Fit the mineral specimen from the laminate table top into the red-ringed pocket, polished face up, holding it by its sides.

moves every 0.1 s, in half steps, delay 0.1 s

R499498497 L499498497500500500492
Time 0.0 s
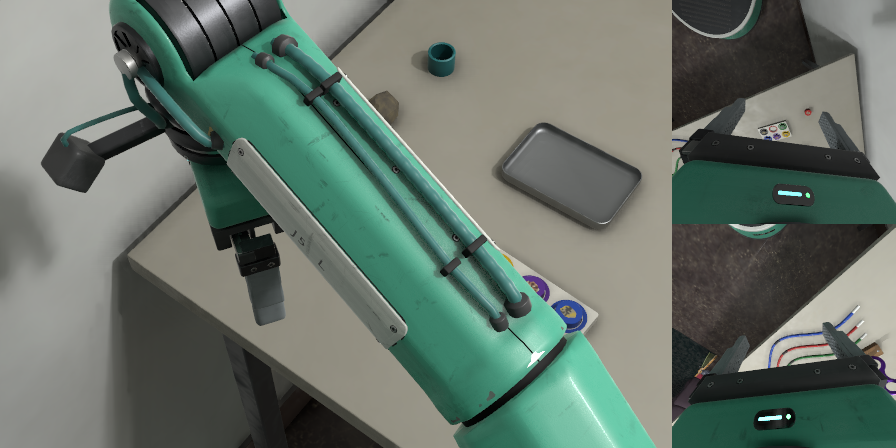C554 R569654268500600500469500595110e568609176 L476645351499600500469500595110e530625284

L501502504500506500500e502494494
L506510514500516500490e504474489
L514518528500526500500e504462489
L519526540500532500492e502452494
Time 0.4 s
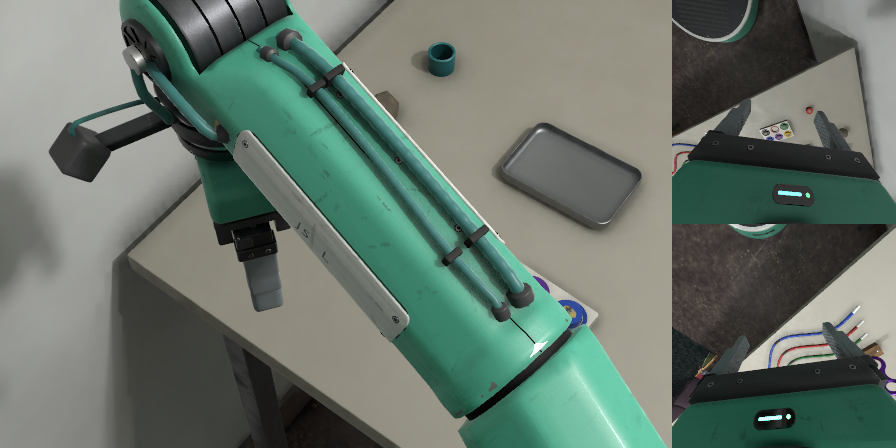C554 R569654268499600500469500595110e568609176 L477647353499600499477500597094e531622283

L523532545502534501500e499466502
L525538548503534499493
L525540548503534499500
L522542549502534501492
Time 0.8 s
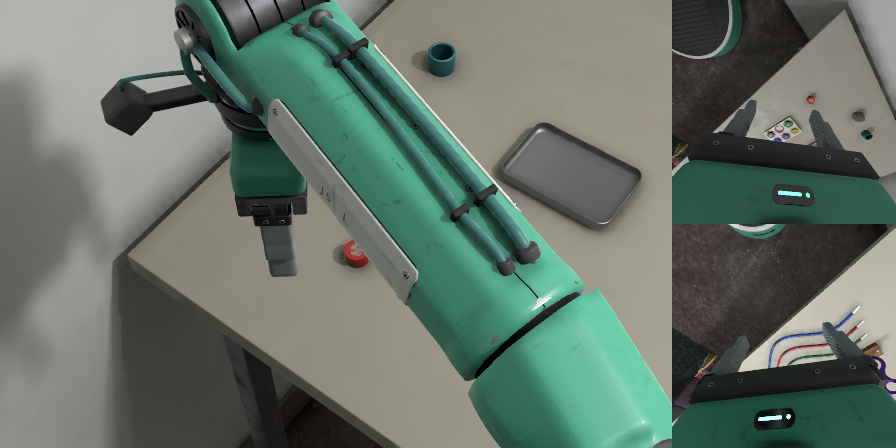C554 R569654268499600500469500595110e568609176 L482655364499600500503500600079e531616285

L523544545500534500500
L522546543501532498492
L519550540503534499500
L518552537502534501492
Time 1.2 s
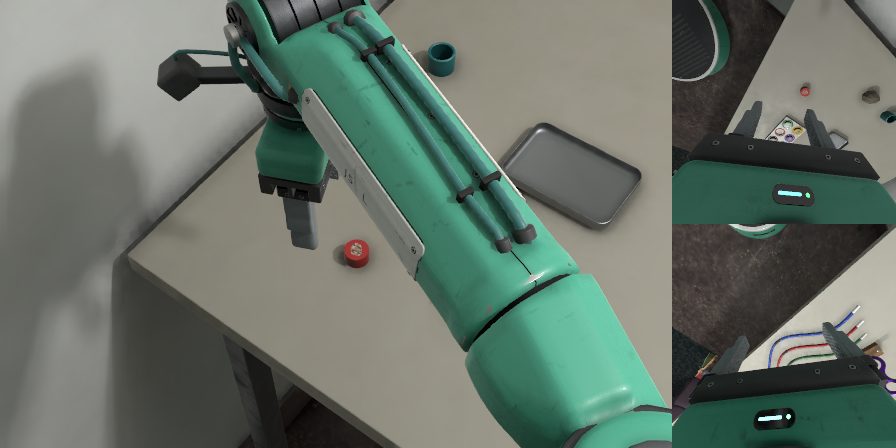C554 R569654268500600500469500595110e568609176 L487666374499600500528501596063e529621291

L518554535500534500500
L517556531501534498493
L512558527503534499500
L510560522503532499492
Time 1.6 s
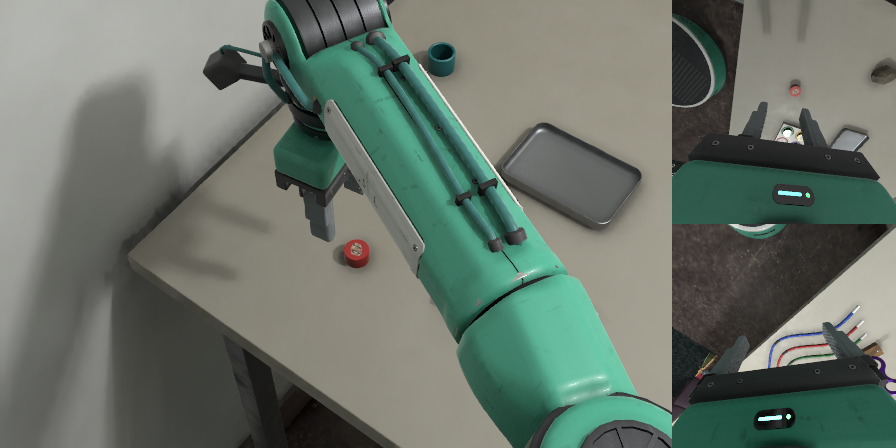C554 R569654268500600500469500595110e568609176 L491679382500600500553501585048e528628296

L509558518500532500500e493532510
L506556513500534500500e494528506
L504546506501532498500
L501538503503528499500
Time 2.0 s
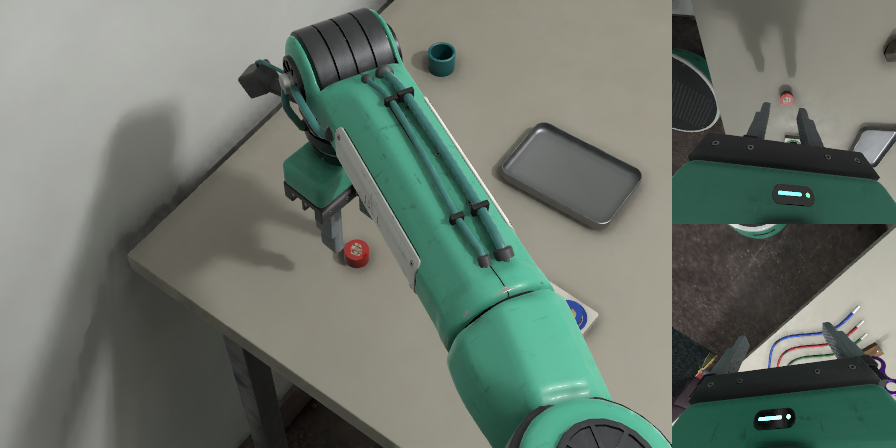C554 R569654268500600500469500595110e568609176 L493693386500600499573501569040e526635298

L500526500502522501500
L498518499500516500500
L498510499501510498500
L499504497500506500500
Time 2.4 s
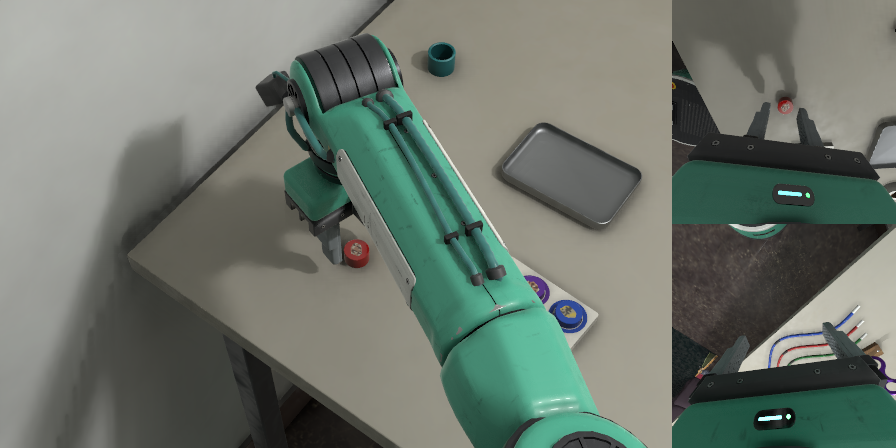C554 R569654268499600500469500595110e568609176 L493698387500600500582500557040e525640298

hold
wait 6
L499496497
L497494497
hold
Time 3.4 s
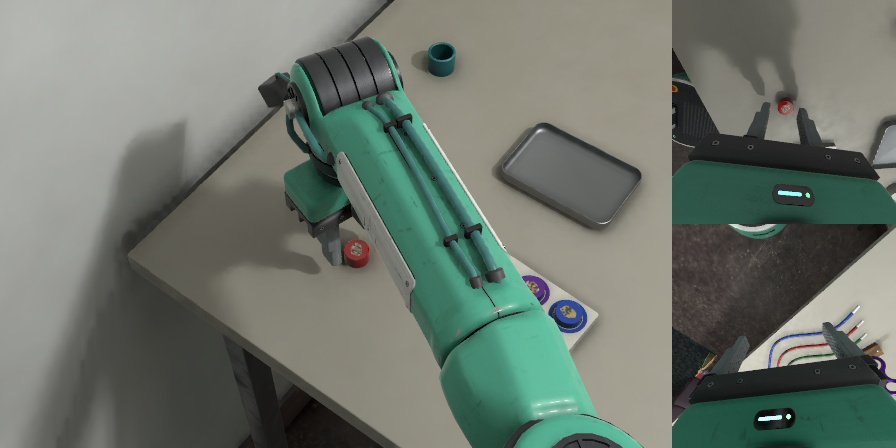C554 R569654268499600500469500595110e568609176 L493699387500600500583500555040e525641298

hold
L501500498
L503506499
L503512499
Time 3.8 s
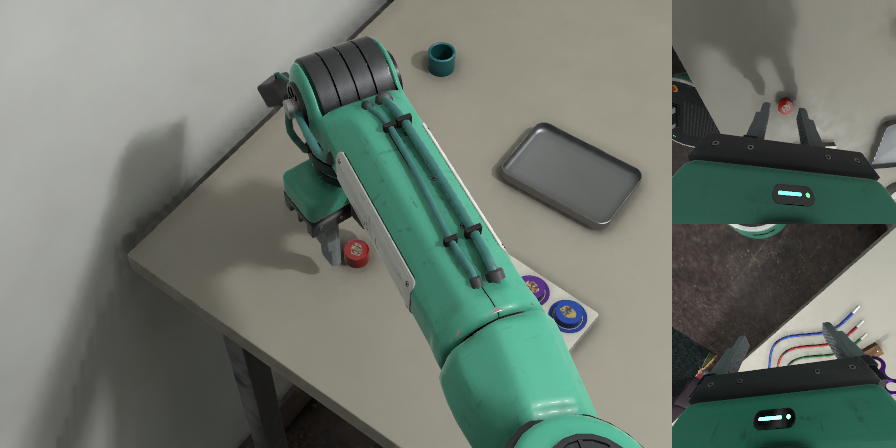C554 R569654268500600500469500595110e568609176 L493699387500600500583500555040e525641298

L501514498
L499510497
L499504497
L501500498
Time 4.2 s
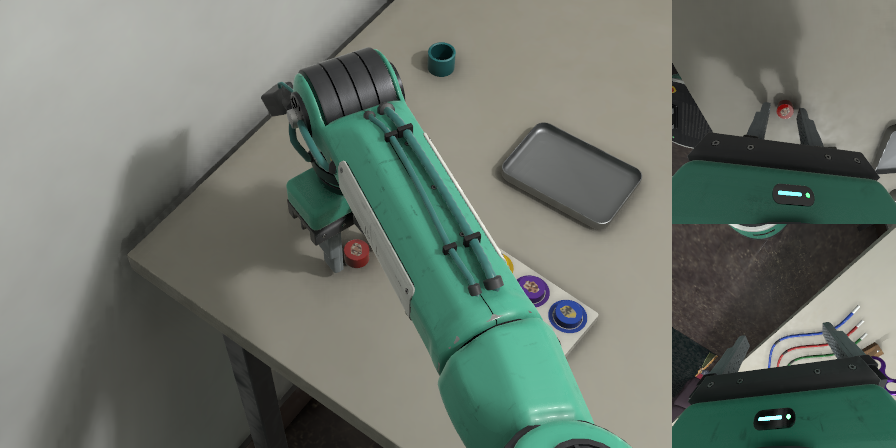C554 R569654268499600500469500595110e568609176 L494702387500600500583501555040e524643298

hold
L499498497
L499498497500500500478
hold
hold
